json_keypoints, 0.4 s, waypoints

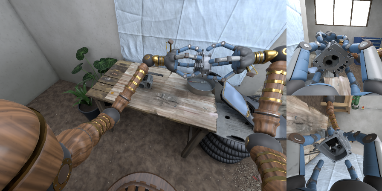R 758 -122 292, -11 95 -28, 60 29 75, 125, tips 0 -72 179, 72 0 179, 0 72 179, -72 0 179. L 748 -58 297, -3 -98 20, -68 16 72, 86, tips 0 49 178, 49 -2 178, 1 -56 178, -59 -2 178. Camera 113 26 641, 64 23 -73, 33 -94 0
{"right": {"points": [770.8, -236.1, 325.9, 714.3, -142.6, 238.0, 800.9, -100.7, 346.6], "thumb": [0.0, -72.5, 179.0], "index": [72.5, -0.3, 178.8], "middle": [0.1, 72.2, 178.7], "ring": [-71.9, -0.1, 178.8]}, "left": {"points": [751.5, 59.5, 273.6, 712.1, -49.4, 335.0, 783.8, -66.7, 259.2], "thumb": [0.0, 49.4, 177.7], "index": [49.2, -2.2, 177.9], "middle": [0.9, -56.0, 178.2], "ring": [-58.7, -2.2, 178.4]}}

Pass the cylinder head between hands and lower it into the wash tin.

{"right": {"points": [769.4, -230.0, 323.5, 713.2, -136.0, 236.0, 799.8, -94.7, 344.7], "index": [72.7, -0.3, 178.7], "middle": [0.1, 72.5, 178.7], "ring": [-72.1, 0.0, 178.7]}, "left": {"points": [751.3, 59.2, 274.6, 717.1, -50.7, 331.0, 778.5, -65.8, 266.4], "thumb": [-1.0, 30.9, 171.0], "index": [28.2, -0.9, 170.9], "middle": [-10.9, -16.3, 162.4], "ring": [-17.6, -13.3, 162.5]}}
